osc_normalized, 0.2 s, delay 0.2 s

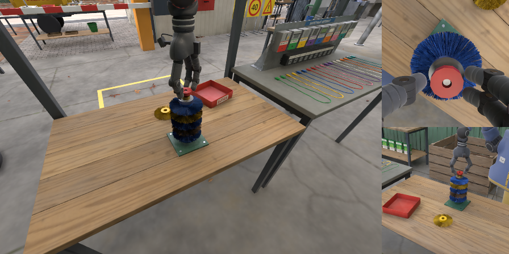R 628 -4 267, 0 0 -100, 87 -49 0, 47, tips 0 -36 176, 15 34 178, -15 34 178. Camera 138 -6 536, 73 -3 -68, -4 -100 0

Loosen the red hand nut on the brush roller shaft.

[0.007, -0.012, -0.006, 0.002, 0.001, -0.580, 0.37, 0.000, 0.000, 0.000, 0.000, 0.000, 0.000, 0.000, 0.000, 0.000]
